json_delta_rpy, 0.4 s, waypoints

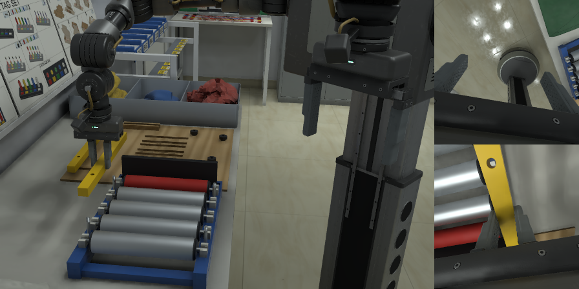R 536 -407 154, 0 0 -100, 67 -74 0, 23. L 564 287 452, 0 0 -100, 0 -100 0, 110. Base. Camera 1097 598 691, -64 -66 -39, -73 68 3

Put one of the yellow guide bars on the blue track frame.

{"right": {"position": {"x": 57.8, "y": 99.7, "z": -13.2}, "rotation": {"roll": 0.0, "pitch": 0.0, "yaw": 0.1}, "grip": 0.00}, "left": {"position": {"x": -0.2, "y": 0.1, "z": -0.1}}, "base": {"forward": -0.1, "left": -0.2, "turn_left": 0.0}}
